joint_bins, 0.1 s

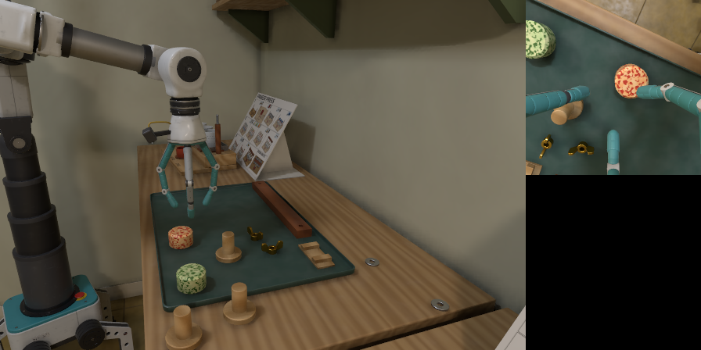R joints 75 112 -89 104 92 -76 -71, 243 -720 109, 0 1 -100, 45 89 0, 63, tips 0 -38 199, 33 19 199, -33 19 200. Torso joints 431. Base. Camera -89 -1382 426, 60 74 -32, 78 -63 1

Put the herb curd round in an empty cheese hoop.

127 127 126 114 131 130 118 92 128 128 128 128 128 128 128 128 128 128 128 128 128
